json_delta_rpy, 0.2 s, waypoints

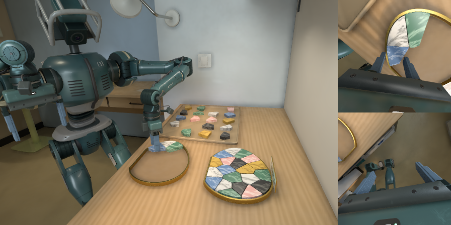R 340 -257 229, 0 0 -100, 0 -100 0, 110. L 388 107 28, 0 -1 -100, 90 -44 0, 49. Base. Camera 980 -355 444, -68 64 -35, 70 71 -7

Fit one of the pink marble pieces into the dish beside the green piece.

{"right": {"position": {"x": 0.0, "y": 0.4, "z": 0.0}}, "left": {"position": {"x": 0.0, "y": 0.0, "z": 10.0}, "rotation": {"roll": 0.5, "pitch": -0.2, "yaw": 0.4}}, "base": {"forward": 0.1, "left": 0.8, "turn_left": 0.1}}
